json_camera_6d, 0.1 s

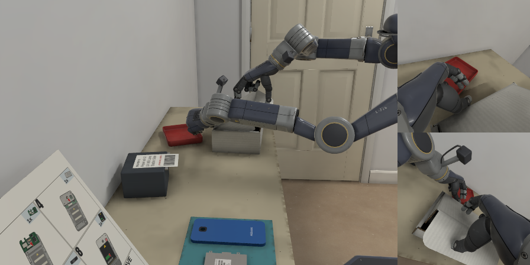R 172 -97 1165, -6 92 39, -97 -14 18, 72, tips 14 3 124, 24 89 125, 7 89 125, -10 40 66, -21 39 59. L 26 -27 1231, 33 32 89, 92 12 -38, 22, tips 15 -30 124, 24 -67 125, 6 -67 125, -10 -40 66, -22 -39 59. Base. Camera 1343, -4 -93 -37
{"right": {"position": [0.172, -0.097, 1.165], "rotation": [-0.220, 0.370, -0.903, -0.974, -0.136, 0.182], "gripper": 0.072, "thumb": [0.014, 0.003, 0.124], "index": [0.024, 0.089, 0.125], "middle": [0.007, 0.089, 0.125], "ring": [-0.010, 0.040, 0.066], "little": [-0.021, 0.039, 0.059]}, "left": {"position": [0.026, -0.027, 1.231], "rotation": [0.226, -0.940, 0.256, 0.917, 0.117, -0.380], "gripper": 0.022, "thumb": [0.015, -0.030, 0.124], "index": [0.024, -0.067, 0.125], "middle": [0.006, -0.067, 0.125], "ring": [-0.010, -0.040, 0.066], "little": [-0.022, -0.039, 0.059]}, "base": [0.000, 0.000, 0.000]}

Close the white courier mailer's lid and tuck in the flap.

{"right": {"position": [0.164, -0.085, 1.172], "rotation": [-0.229, 0.367, -0.901, -0.967, -0.196, 0.165], "gripper": 0.058, "thumb": [0.015, 0.010, 0.124], "index": [0.024, 0.089, 0.125], "middle": [0.007, 0.089, 0.125], "ring": [-0.010, 0.040, 0.065], "little": [-0.022, 0.040, 0.059]}, "left": {"position": [0.027, -0.026, 1.232], "rotation": [0.224, -0.940, 0.258, 0.918, 0.114, -0.381], "gripper": 0.028, "thumb": [0.016, -0.024, 0.125], "index": [0.024, -0.067, 0.125], "middle": [0.006, -0.067, 0.125], "ring": [-0.010, -0.040, 0.066], "little": [-0.021, -0.039, 0.059]}, "base": [0.000, 0.000, 0.000]}
